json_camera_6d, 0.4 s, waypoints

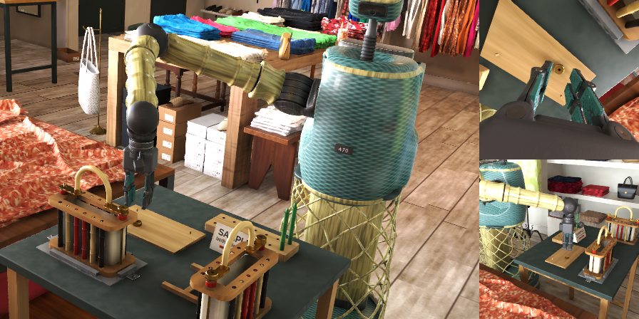R -274 106 1623, -10 93 35, -98 -17 15, 34. Base. Camera 801, 10 -93 -36
{"arm": {"position": [-0.274, 0.106, 1.623], "rotation": [-0.194, 0.331, -0.924, -0.975, -0.166, 0.145], "gripper": 0.034}, "base": [0.000, 0.000, 0.000]}

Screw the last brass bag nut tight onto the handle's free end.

{"arm": {"position": [-0.281, 0.157, 1.648], "rotation": [-0.135, 0.342, -0.930, -0.985, -0.145, 0.089], "gripper": 0.034}, "base": [0.000, 0.000, 0.000]}
